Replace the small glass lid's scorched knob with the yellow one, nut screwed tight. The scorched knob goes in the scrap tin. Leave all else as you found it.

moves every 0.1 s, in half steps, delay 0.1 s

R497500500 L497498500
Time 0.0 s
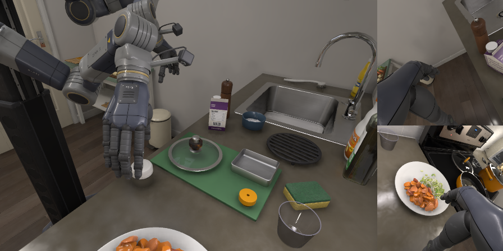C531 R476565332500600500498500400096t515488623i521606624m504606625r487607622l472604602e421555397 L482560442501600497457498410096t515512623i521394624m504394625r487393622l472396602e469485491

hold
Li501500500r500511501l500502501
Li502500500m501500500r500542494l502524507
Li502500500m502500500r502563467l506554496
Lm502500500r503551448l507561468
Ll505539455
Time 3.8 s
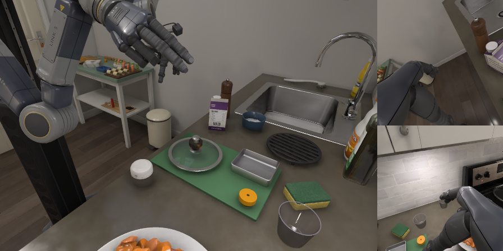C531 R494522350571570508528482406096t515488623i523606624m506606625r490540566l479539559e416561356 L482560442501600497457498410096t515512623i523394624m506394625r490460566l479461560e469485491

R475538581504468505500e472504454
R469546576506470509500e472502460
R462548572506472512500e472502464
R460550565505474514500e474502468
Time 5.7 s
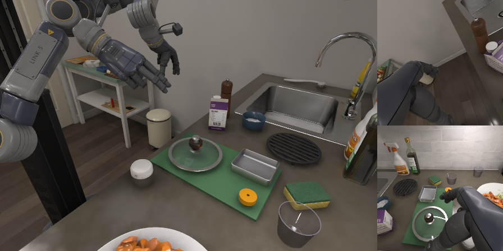C531 R475546386546577544569500428096t515488623i523606624m506606625r490540566l479539559e402563338 L482560442501600497457498410096t515512623i523394624m506394625r490460566l479461560e469485491

hold
Rt500508501i500489501m500492500 L497496498497504498500t500492501i500511501m500508500
Rt500512501i500485501m500488500 L496492495495508494500t500488501i500515501m500512500
Rt500512501i501487500m500488500 L493486492489514487500t500488501i501513500m500512500e497504520
Rt500512500i501489500m500488500 L491482488485520484500t500488500i501504500m500512500e496512532
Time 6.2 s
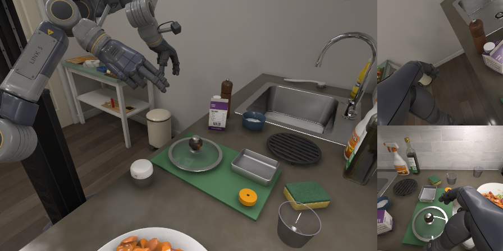C531 R475546386546578544569500428087t515495624i523595626m506599625r490540566l479539559e402563338 L482559441503600495455497411087t515505624i523405626m506401625r490460566l479461560e468484492

Rt500513500i500488500m500488500 L491478486480524483500t500494500i500505500m500505500e494520538
Rt500513500i500487500m500488500 L491476486479526482500t500495500i500504500m500505500e490516540
Rt500512500i500488500m500488500 L491478486480526480500t500495500r500500499l500500499e491518543
Rt500510500i500495500m500489500 L491478486480526480500t501484499i500508500m500508499r500500497l500500498e491528543
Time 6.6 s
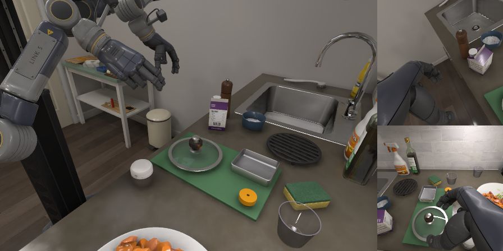C531 R475546386546577544569500428057t515510624i524580625m506584625r490540566l479539559e402563338 L481555438514597480440493421068t515495624i524413625m506411625r490460566l479461560e467487500

Rt500503500i500497500m500495500 L493478485480524480500t500496500i500503500m500502500r500500499l500500499e488522543
Rt500502500i500499500m500496500 L493478485480524480500t500504500i500498500r500500501l500500501e485516541
Rt500502500i500498500 L491478486480526480500m500497500l500500501e481522546
Rt501514498i499492499m500492498r500500498l500500498 L491478486480526480500i500497500
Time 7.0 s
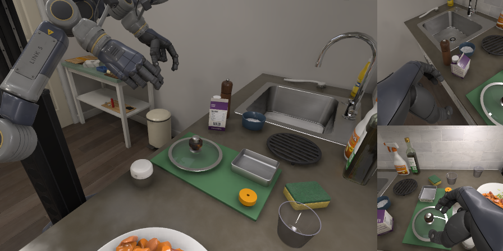C531 R475546386546578544569500428041t515518624i524574625m506574625r490540566l479539559e402563338 L480549433523589460423492437060t515490624i524415625m506415625r490460566l479461559e463493511

Rt500504499i500498499m500498499r500500499l501500500 L493478485480526480500m500499500
Rt500499500i500502500m500501500l500500501 L493478485480524480500
Rr500500501 L493480485479524482500
L495482486480522483500
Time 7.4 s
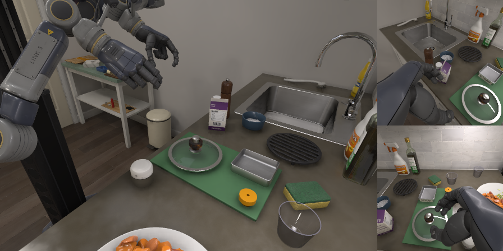C531 R475546386546578544569500428034t515523624i524572625m506572625r490540566l479539559e402563338 L479544429526578443411496454065t515493624i524413625m506413625r490460566l479461560e457497522

L494486491487518488500
L494490495492512491500
Le490498507
L497498498
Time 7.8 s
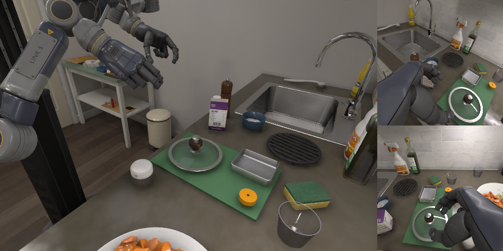C531 R475546386546578544569500428037t515521624i524573625m506572625r490540566l479539560e402563338 L478541428525570434407500464065t515493624i524413625m506413625r490460566l479461560e453501527

hold
hold
hold
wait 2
L496498499
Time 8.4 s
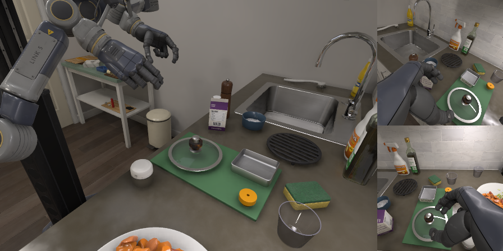C531 R475546386546578544569500428037t515521624i524573625m506572625r490540566l479539560e402563338 L478541427525570433406500465065t515493624i524413625m506413625r490460566l479461560e452500527

hold
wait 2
Le502516501
Le503542500
Le503558502
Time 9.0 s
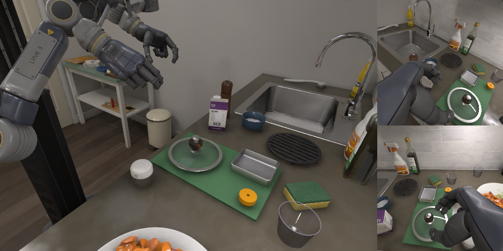C531 R475546386546578544569500428037t515521624i524573625m506572625r490540566l479539560e402563338 L478541427525570433406500465065t515493624i524413625m506413625r490460566l479461560e453504528

Le501566498
Le500552500
hold
hold
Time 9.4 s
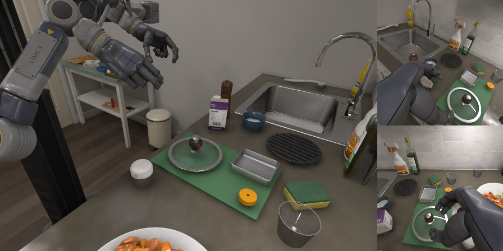C531 R475546386546578544569500428037t515521624i524573625m506572625r490540566l479539560e402563338 L478541427525570433406500465065t515493624i524413625m506413625r490460566l479461560e453514528

hold
B502502495
B507508482
B515517465
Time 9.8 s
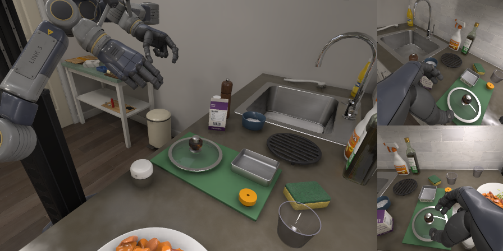C531 R474546386546577543569500427037t515521624i524573625m506572625r490540566l479539560e402563338 L478541427525570433406500465065t515493624i524413625m506413625r490460566l479461560e453513527

B522524450
B527527440
B528528437
B525526442
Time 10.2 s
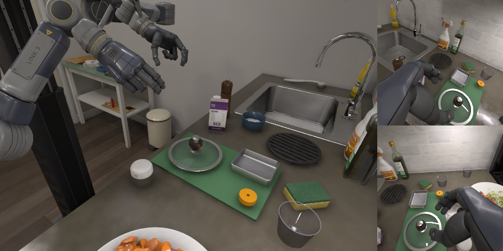C531 R479546375552578535556500417037t515521624i524573625m506572625r490540566l479539560e399563340 L489541415514570430402500481065t515493624i524413625m506413625r490460566l479461560e485513516

B520521453
B513514469
B505506487
hold
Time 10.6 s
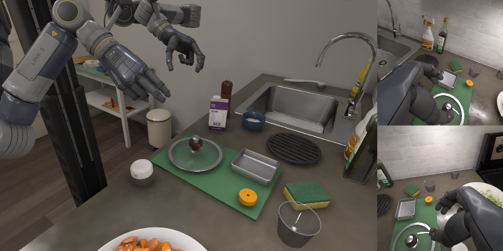C531 R482546366556578529545500411037t515521624i524573625m506572625r490540566l479539560e398563342 L497542405505570429400500493065t515493624i524413625m506413625r490460566l479461560e501513507

hold
hold
hold
hold
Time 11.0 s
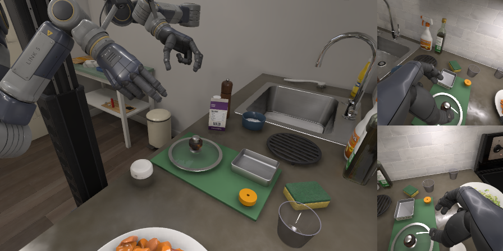C531 R480546367556577529546500411037t515521624i524573625m506572625r490540566l479539560e398563341 L495541405505570429400500493065t515493624i524413625m506413625r490460566l479461560e500513508

R506508505499502504500 L502512501
R509516512496504509500 L499528502498500499500
R521534523493506517500 L502552501497498498500e491538508
R535550531492510524500 L507576500495496496500e487550508
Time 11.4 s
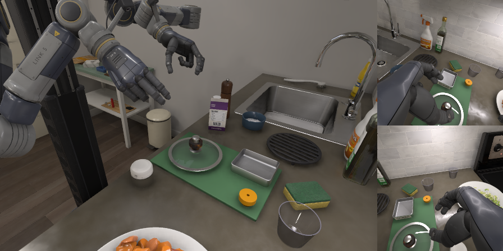C531 R482548367554580527544500410037t515521624i524573625m506572625r490540566l479539560e400562342 L496544405505570428400500493065t515493624i524413625m506413625r490460566l479461560e500516509

R542558534490512530500 L512592501495496496500e481558513
R545562536487512531500 L513598499495496496500e477562511
R545564536487512531500 L512598501496496495500e464578515
R545564536489512532500 L510598500496498495500e447590521
